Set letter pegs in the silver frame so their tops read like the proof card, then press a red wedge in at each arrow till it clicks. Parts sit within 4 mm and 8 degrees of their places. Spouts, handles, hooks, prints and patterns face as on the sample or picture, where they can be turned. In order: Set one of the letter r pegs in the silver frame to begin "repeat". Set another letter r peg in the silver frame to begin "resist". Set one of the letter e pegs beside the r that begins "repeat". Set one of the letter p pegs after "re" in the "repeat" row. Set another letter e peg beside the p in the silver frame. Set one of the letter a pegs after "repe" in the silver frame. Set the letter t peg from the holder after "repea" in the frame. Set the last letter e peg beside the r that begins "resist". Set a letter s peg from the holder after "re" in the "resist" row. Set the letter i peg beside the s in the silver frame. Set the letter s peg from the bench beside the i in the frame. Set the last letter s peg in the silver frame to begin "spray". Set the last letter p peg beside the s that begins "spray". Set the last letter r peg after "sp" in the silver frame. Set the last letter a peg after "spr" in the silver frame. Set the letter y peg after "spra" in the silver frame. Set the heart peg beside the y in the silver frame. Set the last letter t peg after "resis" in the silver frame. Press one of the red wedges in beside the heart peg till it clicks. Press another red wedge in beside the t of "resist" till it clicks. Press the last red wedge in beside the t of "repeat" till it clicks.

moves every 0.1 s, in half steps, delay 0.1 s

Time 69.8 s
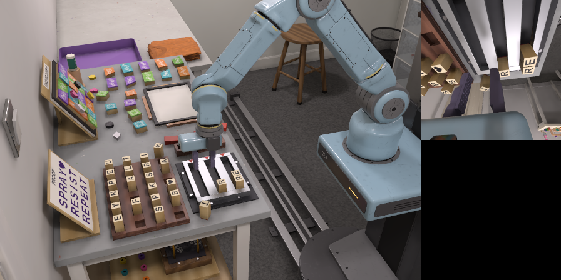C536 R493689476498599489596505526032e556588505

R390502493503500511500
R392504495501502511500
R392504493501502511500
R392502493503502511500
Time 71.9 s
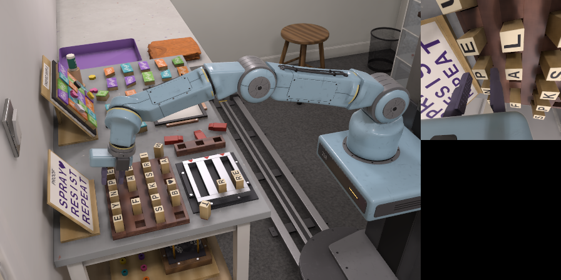C536 R435698472479597494594522525032e524637495

hold
R500500500
R500500500500500500469
hold
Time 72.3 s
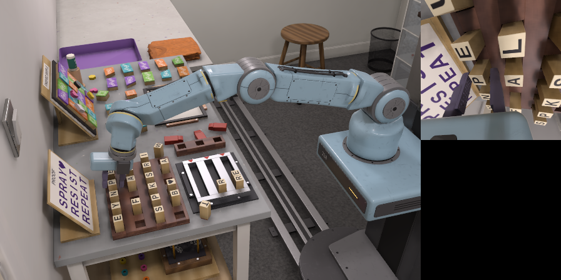C536 R435700472478597494594522525032e524637495

hold
hold
hold
hold
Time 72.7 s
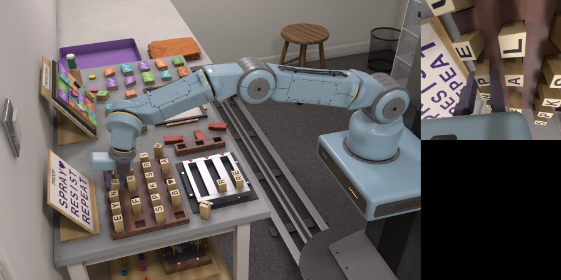C536 R435700472478597494594522525021e524637495

hold
hold
R502488500
R505472503
R505446503
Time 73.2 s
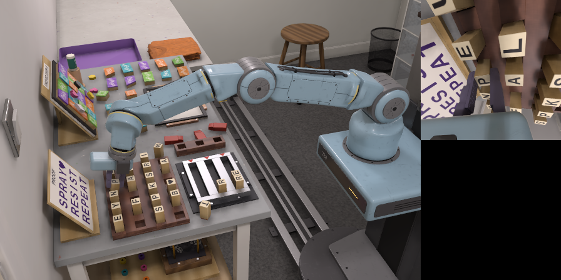C536 R435699472479598494594522525020e524637495

R508430502
R522434502500500498500
R542454505
R560476509501500496500
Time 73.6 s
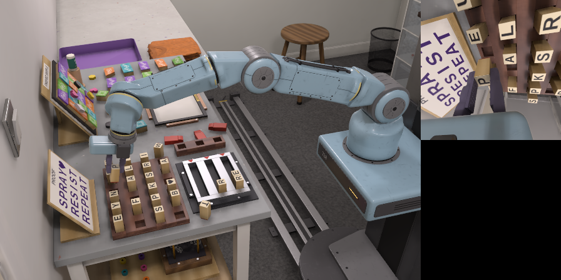C536 R438686472479598495594522525020e527628496

R574492511502500492500
R588502512504500493500e553414503
R599502515504500493500e559416503
R610502516502500490500e562422509
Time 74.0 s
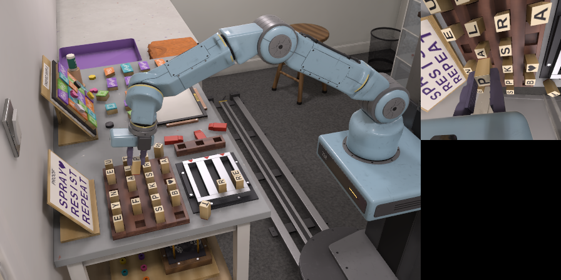C536 R453684475483598496595518525020e537609498

R611504518503500488500e559430511
R611504516503500488500e559436511
R613504517502500490500e559442511
R613506517502500490500e562448509
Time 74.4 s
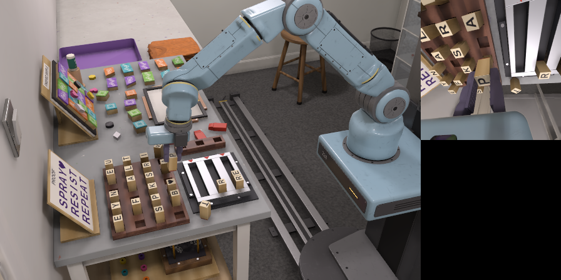C536 R477684478489599498596511526020e551593500

R612504514502500490500
R608504515502500490500
R599506515502500490500
R580510510502500490500
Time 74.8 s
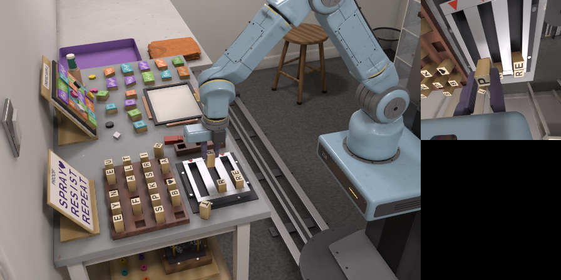C536 R502685482495600499597505526020e564582502

R550514505
R526514503
R508508502
hold
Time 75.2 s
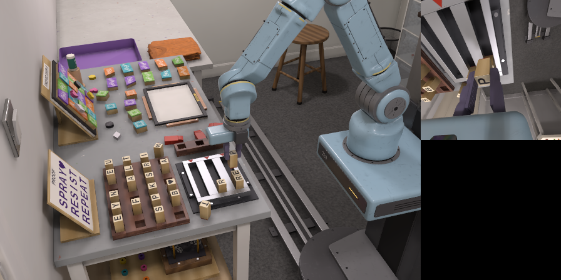C536 R514687483499600500597500526020e569579503

R500500500
R500500500
R500504500
R500512500500498498500
R500524502
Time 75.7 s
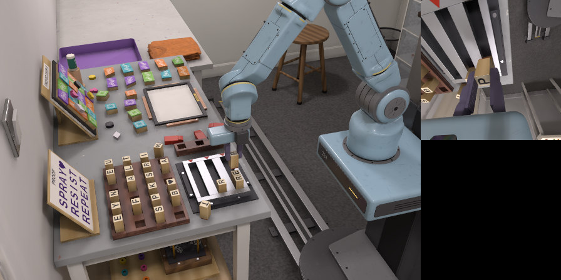C536 R514688483500600500597500526020e569579503

R500536502
R500540500498500500500
R500536500
R500530500
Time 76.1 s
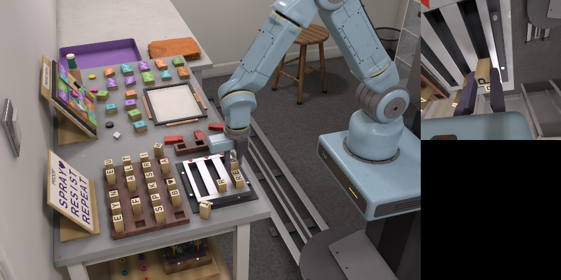C536 R515695484501600500596499527020e564582502

R503522495
R504510493500500500510
R503504497500500500508
R500500500
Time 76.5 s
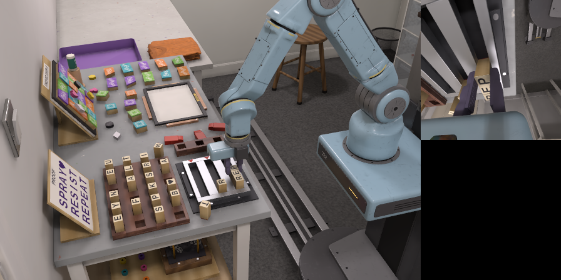C536 R515700483500600500596500527021e561584501

hold
hold
hold
R502488500
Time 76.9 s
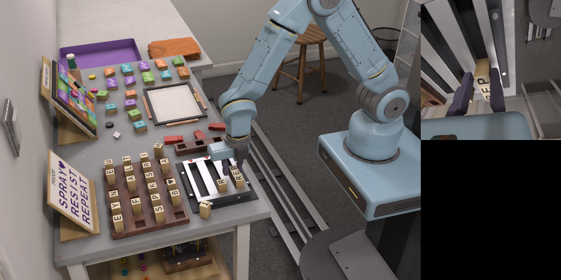C536 R515700483501600500596500527029e561585501

R502472500
R496456501
R482452499502500500503
R457464499501500502500
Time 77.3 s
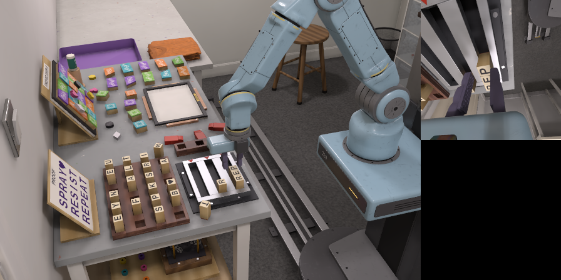C536 R514693483500600500596500527029e565582502

R430484501502500507500
R407498501502500509500
R395500500504500509500
R390502501504500509500e447546482
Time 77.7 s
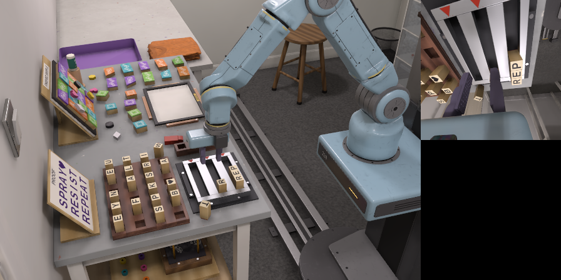C536 R498689483495600502596504527032e561585502

R388504500503500511500e445550482
R391504499503502511500
R390502501503502511500
R388502500503500511500
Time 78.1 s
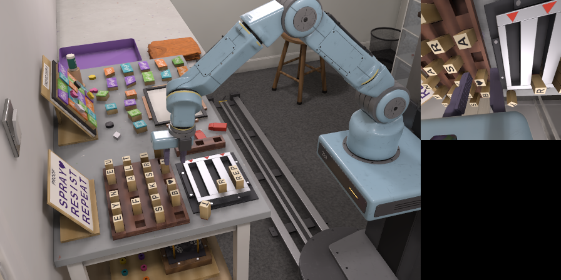C536 R474690483488599505596510526032e548596499

R388502500501500511500
R395504500502500509500
R401502500504502509500
R412504498502502509500
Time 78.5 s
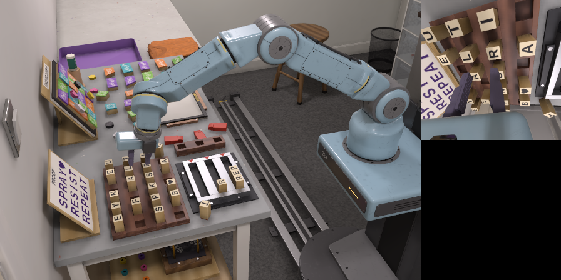C536 R450690483482598507595516526032e536611497

R426506500502500509500
R435508502502500509500
R455514499
R473514499
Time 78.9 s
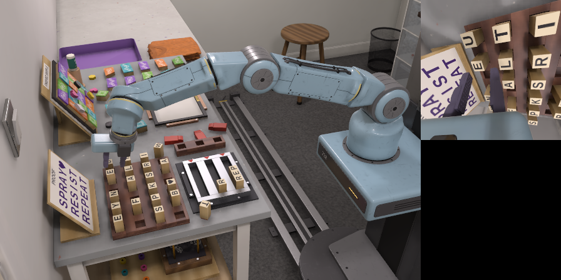C536 R434692483476597508594521526032e526630496

R488510499
hold
hold
hold
